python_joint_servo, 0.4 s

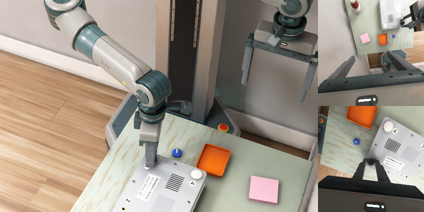R joints 75 -9 -94 62 77 -82 -34, 610 168 72, 0 -1 -100, 96 28 0, 36. L joints 115 -24 103 117 71 77 91, 483 428 331, 0 0 -100, 0 -100 0, 128. Torso joints 758. Camera 1423 528 1212, -63 -27 -73, -40 91 2
right.servo_j([1.317, -0.160, -1.634, 1.082, 1.351, -1.438, -0.586])
right.gripper.move(0.036)
left.servo_j([2.003, -0.412, 1.804, 2.051, 1.241, 1.350, 1.585])
left.gripper.move(0.128)
torso.move(0.758)

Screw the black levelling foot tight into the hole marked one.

right.servo_j([1.344, -0.161, -1.683, 1.086, 1.397, -1.403, -1.643])
left.servo_j([2.002, -0.412, 1.805, 2.051, 1.243, 1.349, 1.584])
torso.move(0.759)
